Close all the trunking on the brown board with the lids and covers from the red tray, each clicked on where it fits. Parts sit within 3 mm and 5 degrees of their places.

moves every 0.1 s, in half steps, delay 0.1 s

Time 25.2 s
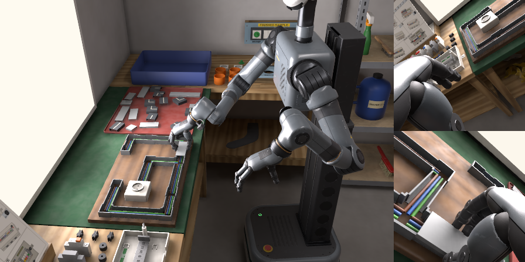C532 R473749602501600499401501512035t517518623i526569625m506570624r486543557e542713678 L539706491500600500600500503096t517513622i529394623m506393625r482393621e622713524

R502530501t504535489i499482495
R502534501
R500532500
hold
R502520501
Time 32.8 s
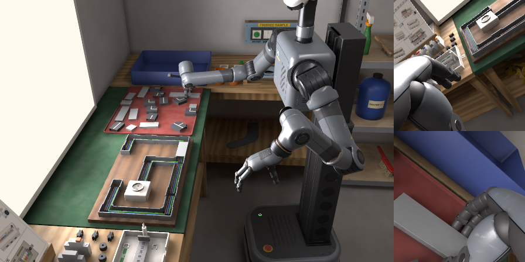C532 R477757746500600501513499599038t517513623i525568625m506568624r487540566e564711715 L539706491500600501600500502096t517513622i529394623m506393625r482393621e622713524

R502490501r500500497 L499498502
R502466501501496498500t504536490i499483495m500484494r500500497
R500440494502482501500
R498426480502464501500r500500497
R498428455500450500500
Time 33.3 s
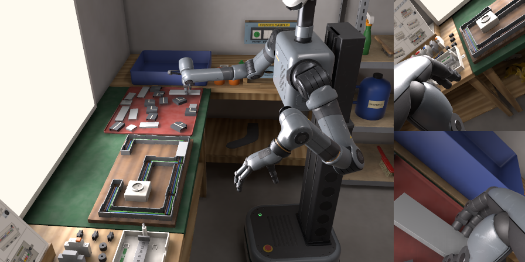C532 R477750745501600501507499600035t516516623i525568624m506568624r487540562e566710718 L538706491500600500600500503096t517513622i529394623m506393625r482393621e622713524

R495442433500442500500e535488527
R495468429500446500500r500501498e529492520
R494490430500458500500e520498509
R495500439500476500500
R496500454500490500500r500501498
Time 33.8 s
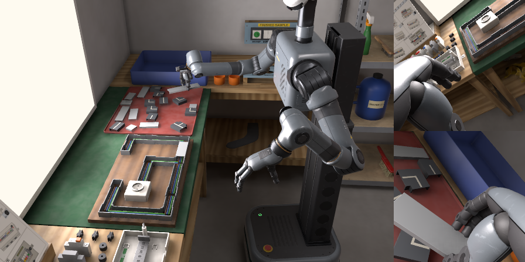C532 R476738729500600501461499592035t516516623i525568625m506568624r487541558e573708723 L539706491500600500600500503096t517513622i529394623m506393625r482393621e622713524

R498500474
R499500491498498499500
R500500500
hold
hold
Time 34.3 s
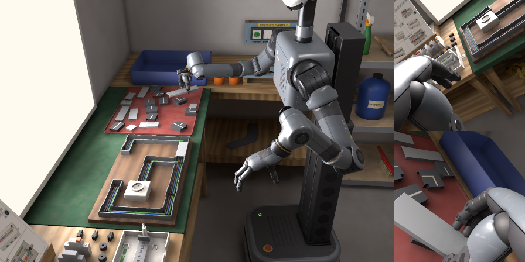C532 R475738723500600501456499590035t516516623i525568625m506568624r487542557e573709722 L539706491500600500600500503096t517513622i529394623m506393625r482393621e622713524

hold
B501500502
B506500509
B512500521
R496502499 L498502499 B518501534
R493502495 B524501545
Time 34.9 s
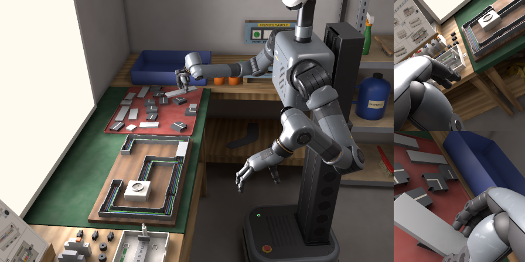C532 R471738720500600501454499589035t516516623i525568625m506568624r487542557e568709721 L540705489500600500600500505096t517513622i529394623m506393625r482393621e622713524

B529501552
L499502497 B533502559
L501500498 B537502567
R499500497 B540503572
B543503575
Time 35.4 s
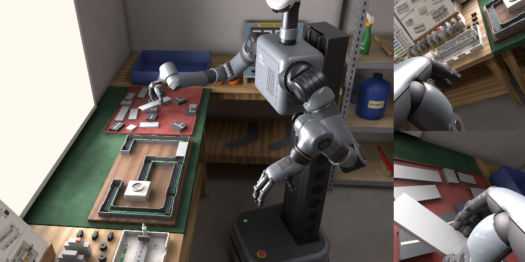C532 R436738686500600501437499577035t516516623i525568625m506568624r487542557e531709708 L552706476500600500597500526096t517513622i529394623m506393625r482393621e625713527

B544503578
L501502498 B545503578
B544503578
B543503576
B540503572
